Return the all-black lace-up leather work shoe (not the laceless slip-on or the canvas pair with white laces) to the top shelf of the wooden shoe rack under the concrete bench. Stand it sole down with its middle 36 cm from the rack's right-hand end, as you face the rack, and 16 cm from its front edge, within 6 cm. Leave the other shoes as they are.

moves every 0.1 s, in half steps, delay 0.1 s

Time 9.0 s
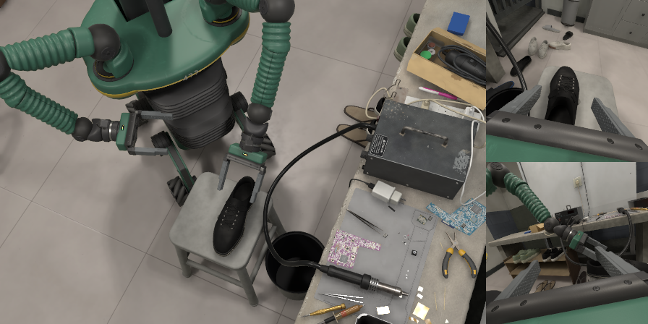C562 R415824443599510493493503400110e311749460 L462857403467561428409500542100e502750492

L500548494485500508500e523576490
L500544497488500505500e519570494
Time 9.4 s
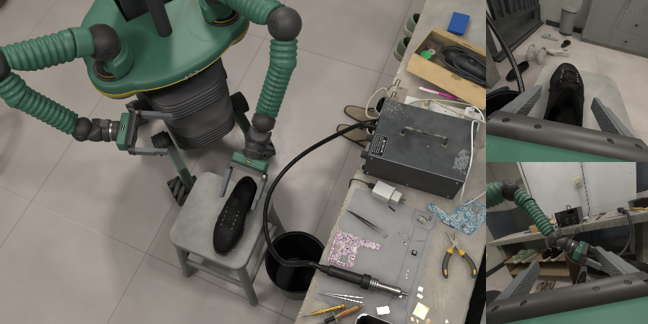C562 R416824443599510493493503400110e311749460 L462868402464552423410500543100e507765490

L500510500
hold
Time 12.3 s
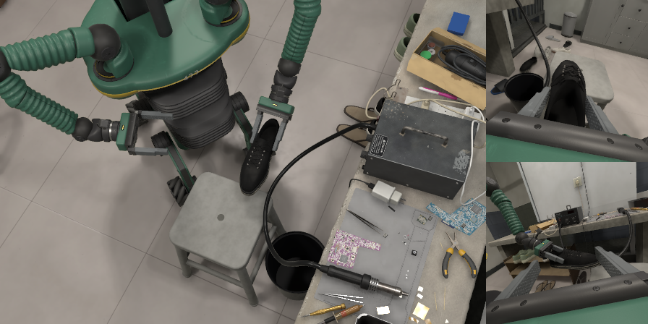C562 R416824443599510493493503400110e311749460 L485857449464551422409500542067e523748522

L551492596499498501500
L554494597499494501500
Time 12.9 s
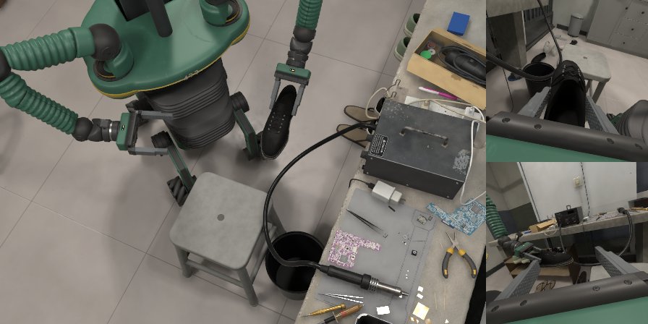C562 R416824443599510493493503400110e311749460 L503856480469550419406500535067e526744542

L566514583497470500500
L567516575499466499500
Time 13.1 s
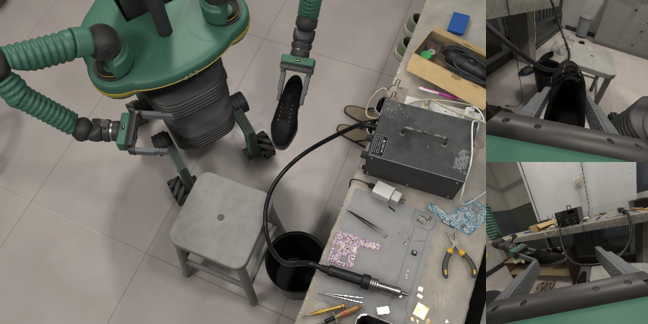C562 R416824443599510493493503400110e311749460 L510858490476550417404500527067e527745549

L563520565500464500500
L558522556500462500500
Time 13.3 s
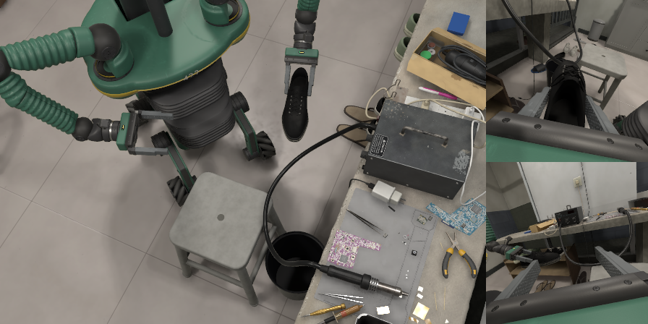C562 R416824443599510493493503400110e311749460 L517860498487550414401500515067e527747556

L554520548500462500500
L551520545500462500500
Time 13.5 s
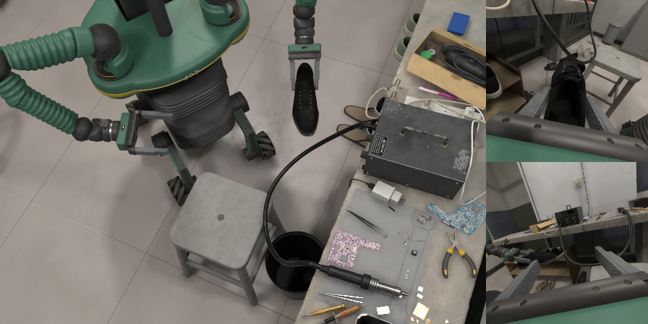C562 R416824443599510493493503400110e311749460 L523863504500550414400500500067e528750562

L550520544500464500500
L550520544497464500500
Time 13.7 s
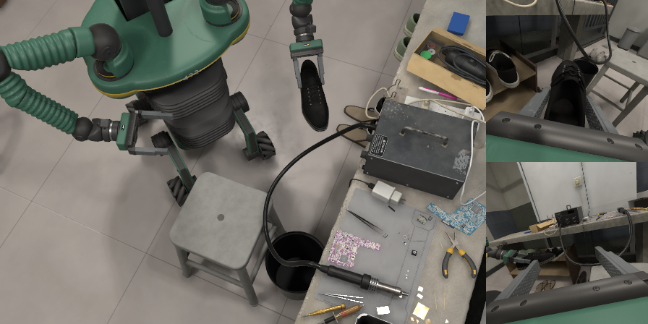C562 R416824443599510493493503400110e311749460 L529865509512550415401500486067e527753567

L550520544497464500500
L549520542500464500500
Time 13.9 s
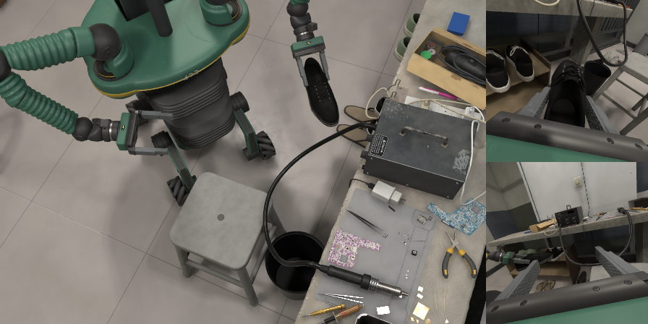C562 R416824443599510493493503400110e311749460 L535868514524550417404500473067e527756571

L543516539500468500500
L536512535499472499500
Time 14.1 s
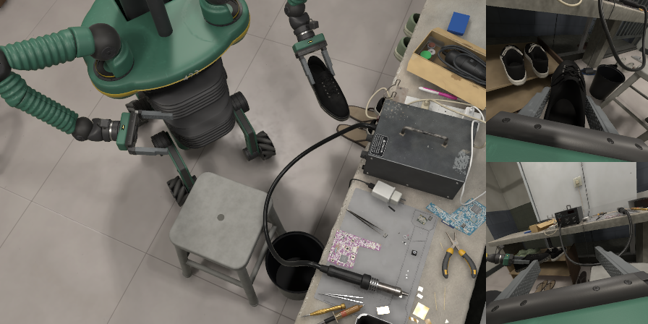C562 R416824443599510493493503400110e311749460 L540870518535550421409500460067e527759575

L527508524499480499500
L517504517500486500500
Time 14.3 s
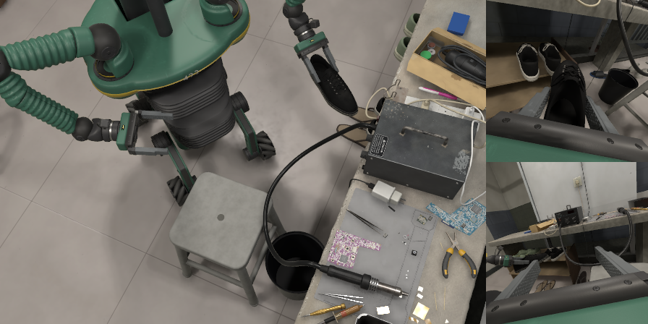C562 R416824443599510493493503400110e311749460 L544872522543550425413500450067e526761578

L508500509
hold
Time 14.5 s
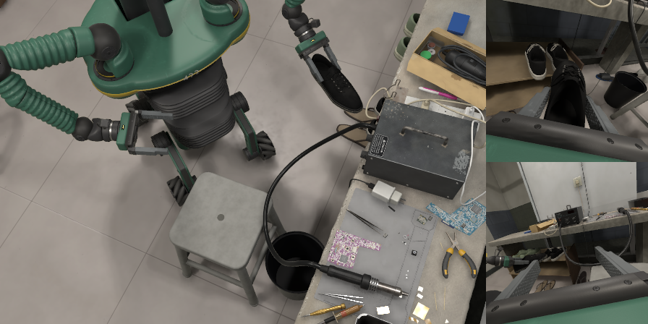C562 R416824443599510493493503400110e311749460 L546873524546550427416500446067e526762579

L499496501499500499500
hold
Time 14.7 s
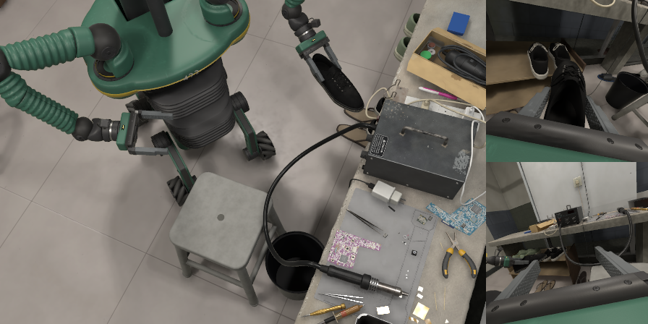C562 R416824443599510493493503400110e311749460 L547874524548551428417500445067e526762579

L501496504
L507500517499494499500
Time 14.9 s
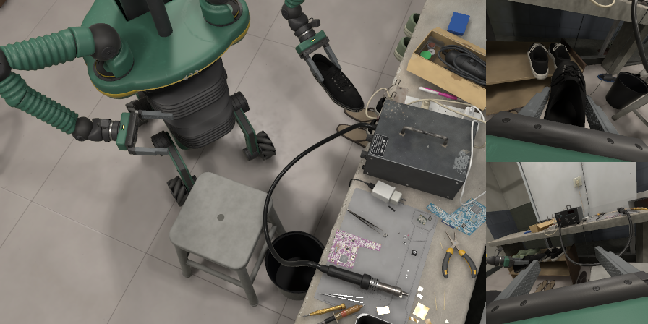C562 R416824443599510493493503400110e311749460 L547874524548550428417500444067e526762579

L518504535499486499500
L529508557499478499500
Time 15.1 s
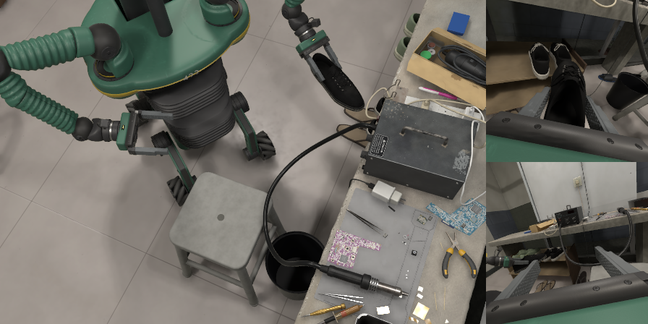C562 R416824443599510493493503400110e311749460 L547874526549550429418500443067e526763580

L537512572499474499500
L549516579499470499500
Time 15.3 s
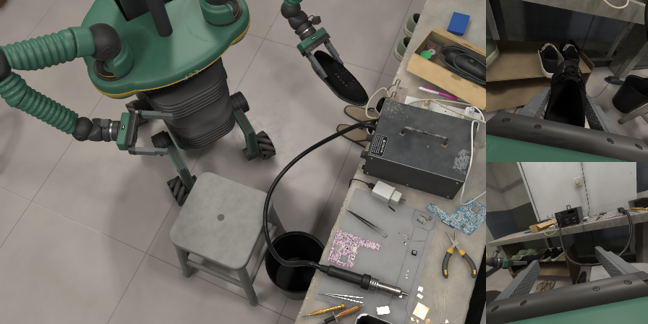C562 R416824443599510493493503400110e311749460 L551875532555550433423500437067e525764583

L561520580500468500500
L571522568500468500500
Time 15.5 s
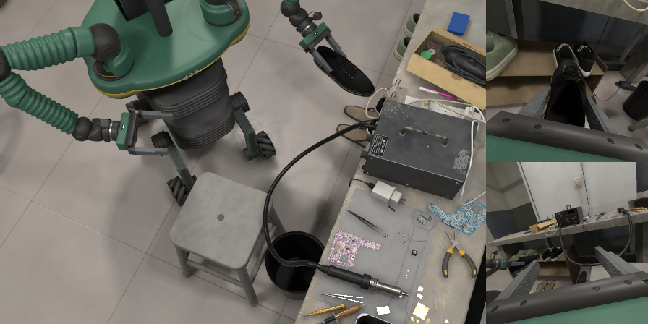C562 R416824443599510493493503400110e311749460 L556877540562550439430500429067e523766586

L581522551500472500500
L586520525500478500500
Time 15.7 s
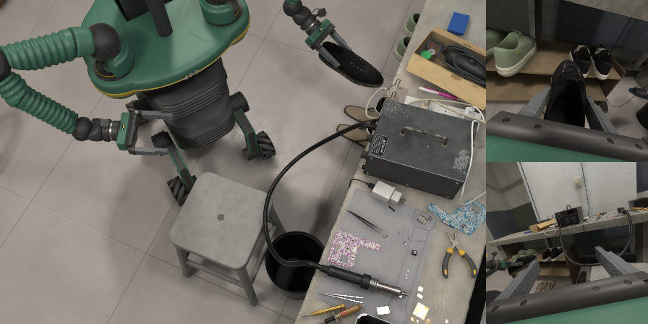C562 R416824443599510493493503400110e311749460 L561880547567550445437500423067e523768588

L591516500499484499500
L588514475
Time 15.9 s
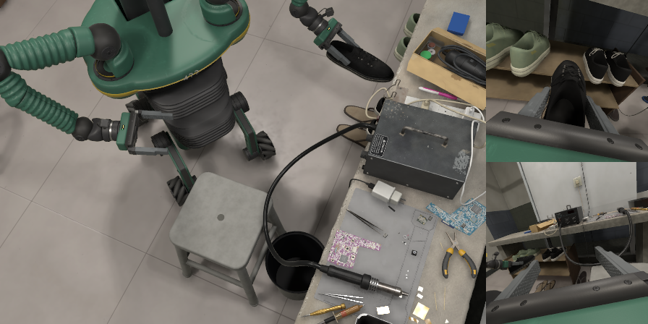C562 R416824443599510493493503400110e311749460 L573883552573550453446500416067e524771587

L584510460
L579508451501498499500
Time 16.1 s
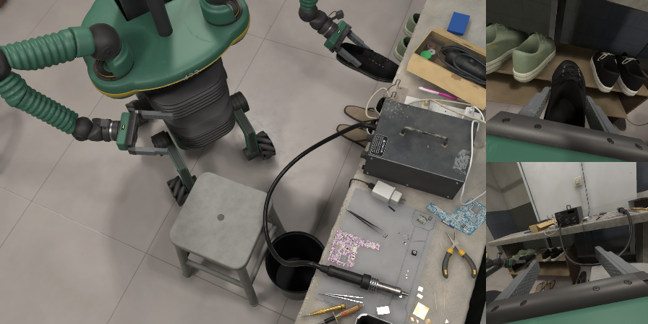C562 R416824443599510493493503400110e311749460 L580885551574550455449499414067e526774584

L577508451
L574506450
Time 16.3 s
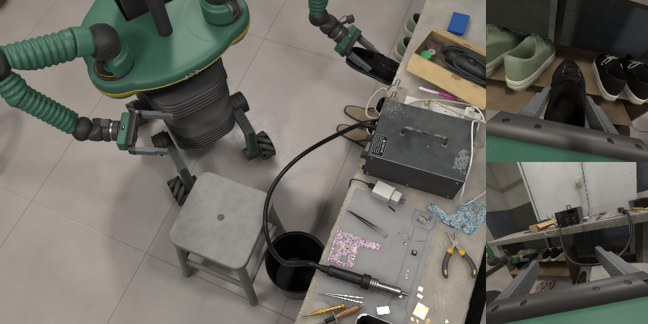C562 R416824443599510493493503400110e311749460 L591887545575550456449500414067e528776580

L574504453
L571502456
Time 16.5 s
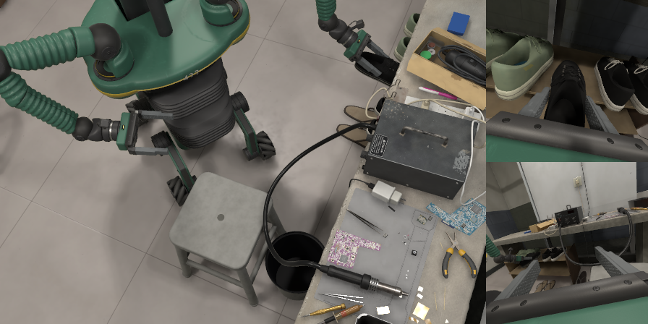C562 R416824443599510493493503400110e311749460 L600889540575550456450500414067e530778575

L568500456
L563498457
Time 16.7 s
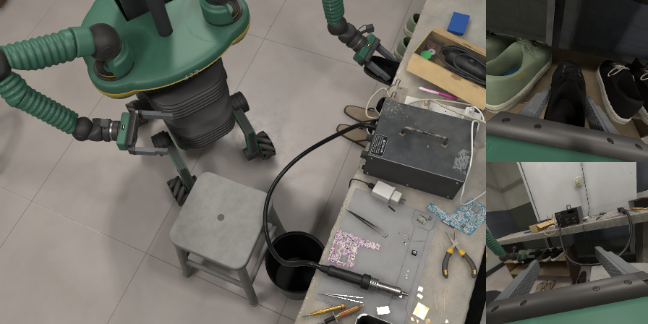C562 R416824443599510493493503400110e311749460 L607890535575550456450500414067e531782571

L562498458
L562496461
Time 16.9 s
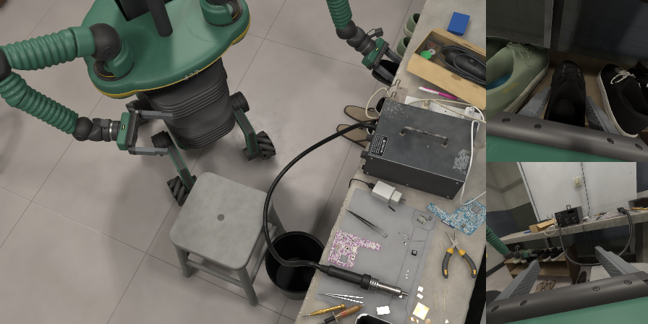C562 R416824443599510493493503400110e311749460 L615891531574551456450500414067e532785568

L559498461
L553502463
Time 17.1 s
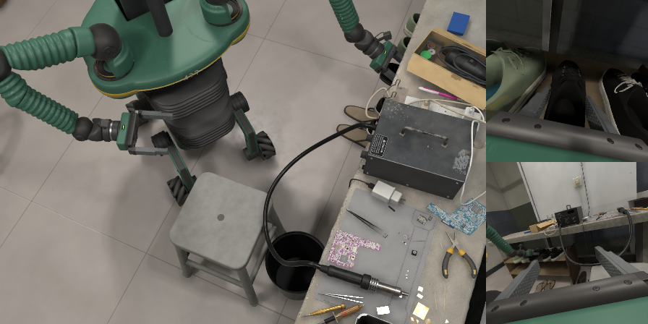C562 R416824443599510493493503400110e311749460 L622891527574551456450500414067e533788564

L544506469
L531510481
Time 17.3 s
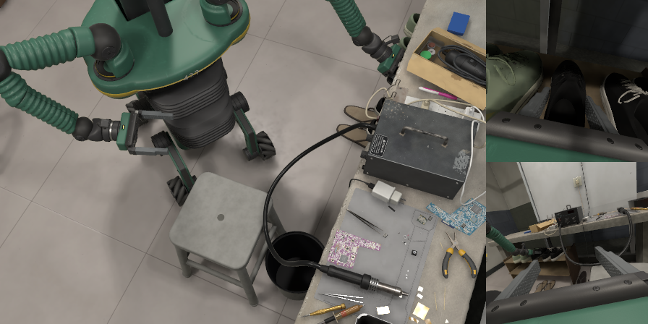C562 R416824443599510493493503400110e311749460 L626892524574551456450500414067e533793560

L518512487
hold
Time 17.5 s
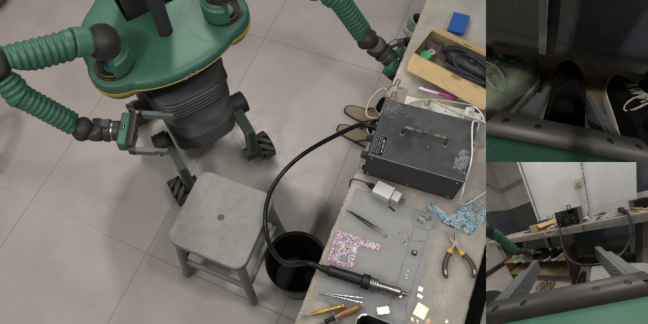C562 R416824443599510493493503400110e311749460 L631894521575550456450500414067e532798558

hold
hold
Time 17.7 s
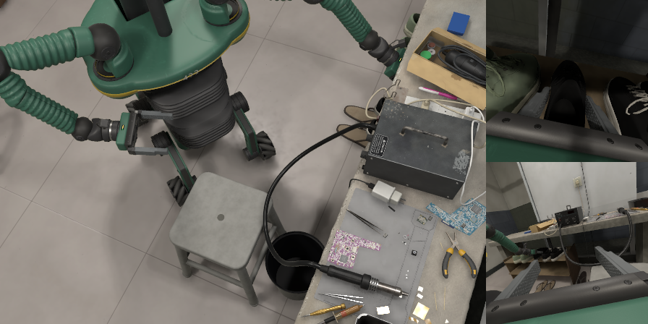C562 R415824443599510493493503400110e311749460 L632894521575550456450500414067e532800557

L499508496500502500523
hold
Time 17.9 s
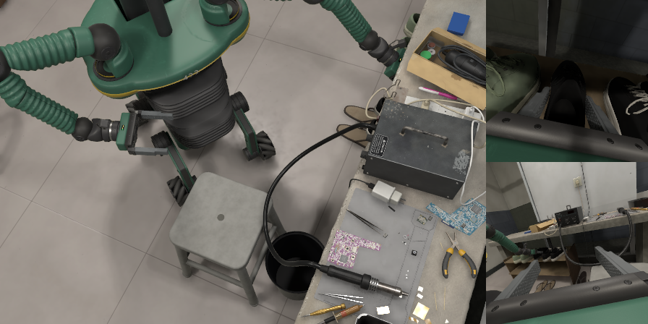C562 R416824443599510493493503400110e311749460 L632894521575550456450500414067e532800557

hold
L499496499500500500500
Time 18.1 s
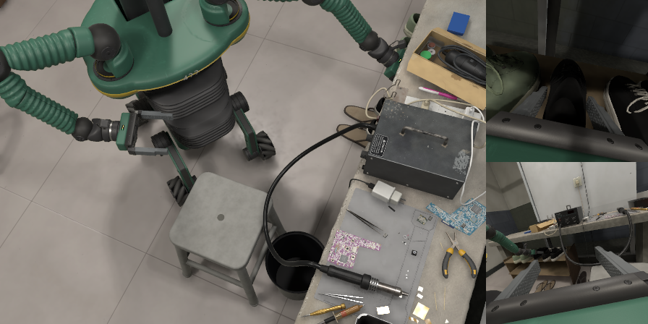C562 R416824443599510493493503400110e311749460 L632895520575550456449500414085e531801556

L496494501
L482492510
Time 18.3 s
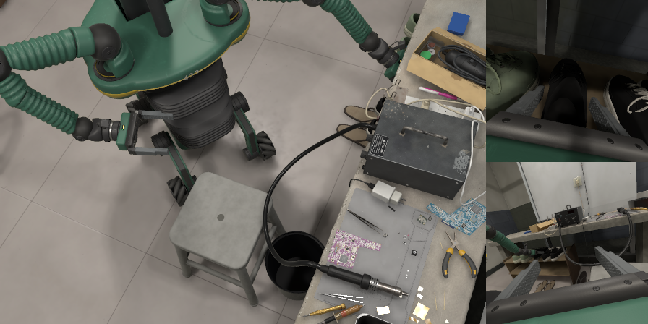C562 R416824443599510493493503400110e311749460 L632895520575550456449500414090e531801556

L466488522
L447480534
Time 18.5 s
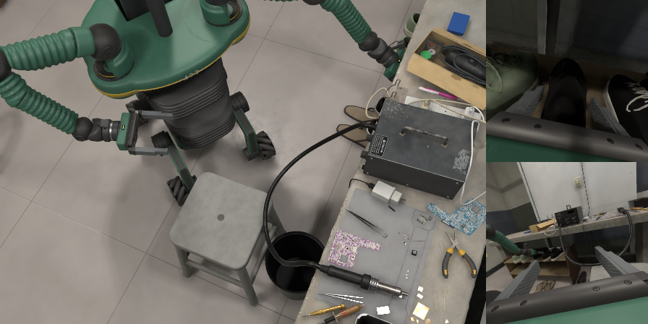C562 R416824443599510493493503400110e311749460 L632895520575550456449500414090e532800558

L432478544
L421474549501502501500
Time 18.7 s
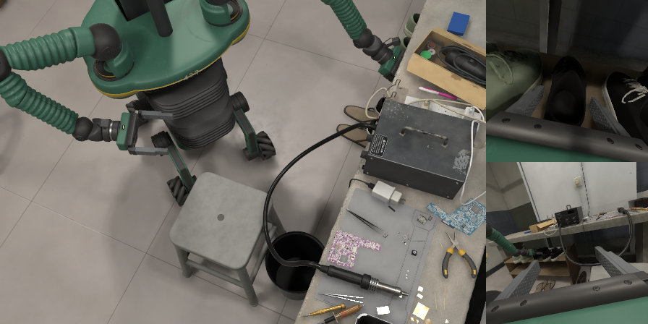C562 R416824443599510493493503400110e311749460 L626893525575550456449500414090e532794562

L415470552502504506500
L414466550504506507500
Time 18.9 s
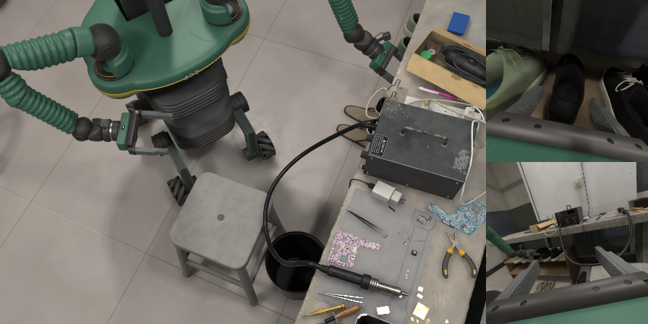C562 R416824443599510493493503400110e311749460 L620892528575550457450500414090e532787567

L415466549505508509500
L424468544505508509500
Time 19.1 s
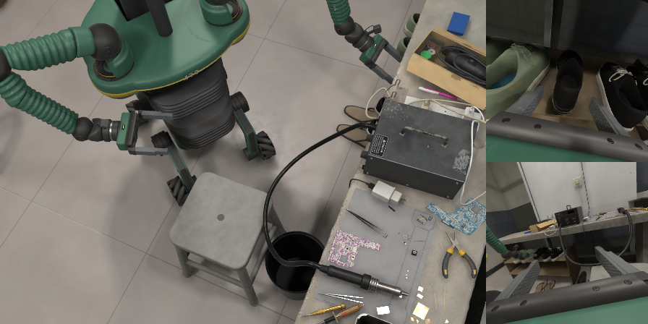C562 R416824443599510493493503400110e311749460 L608888535573553456448501415090e531779572

L434472537504506510500
L450480525504506507500
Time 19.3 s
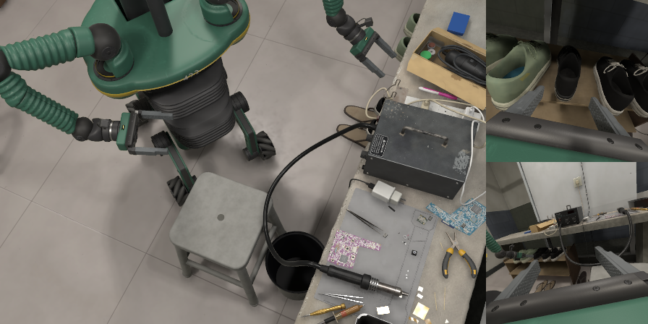C562 R416824443599510493493503400110e311749460 L600885540570556456446501416090e529771575

L468486518502506506500
L484492509
